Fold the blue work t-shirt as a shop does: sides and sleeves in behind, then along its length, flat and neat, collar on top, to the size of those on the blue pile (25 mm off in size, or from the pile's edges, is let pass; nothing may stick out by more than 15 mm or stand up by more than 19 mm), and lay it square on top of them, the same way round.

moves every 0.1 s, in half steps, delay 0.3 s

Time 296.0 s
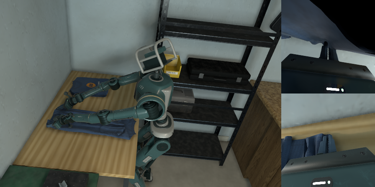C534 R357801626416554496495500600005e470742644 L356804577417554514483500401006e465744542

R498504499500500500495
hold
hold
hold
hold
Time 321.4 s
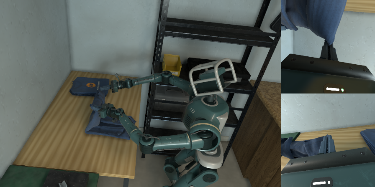C534 R448741622403520486486500599002e574718644 L447743563418520553446500416004e530728470

R545516497 L544518498502508504500
R544518495500502503500 L542520497502506504500
R542520497499502504500 L541522495503506503500
R541526495499502504500 L541526495503506503500
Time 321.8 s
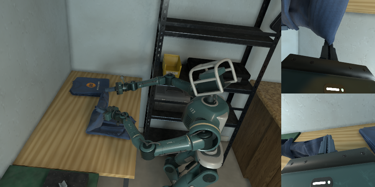C534 R458744621402517487487500599002e583727650 L456746563420517558441500419004e532733463

R539528497499502504500 L538528496503506503500
R539528497 L538528496
R539528497 L538530496500504503500
R539528497 L538530496499504502500
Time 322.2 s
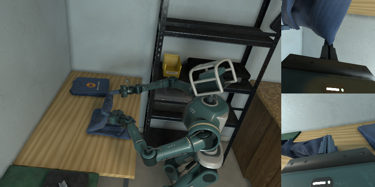C534 R466749621402515489489500599002e591735653 L464751562422515561438500421004e535740459

R538530496 L538532496500504500500
R537530497 L537532497500504500500
R537532497 L535532496
R534530497 L534530497500502500500
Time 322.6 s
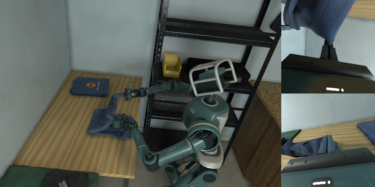C534 R476756620402514489489500599002e598740655 L474758561424514563436500423004e538745455

R528526495 L528528498500502500500
R523522498 L523524498
R517518499 L517518499500502500500
R511512499e514518496 L513512498
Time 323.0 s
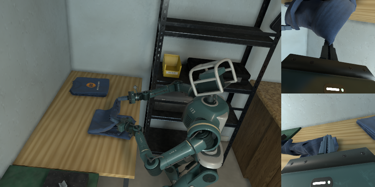C534 R482762620402514489489500599002e604744656 L480764560425514564435500424004e542750453

R507508498e508514497 L507506498
Re504506498 L503502500
hold
hold
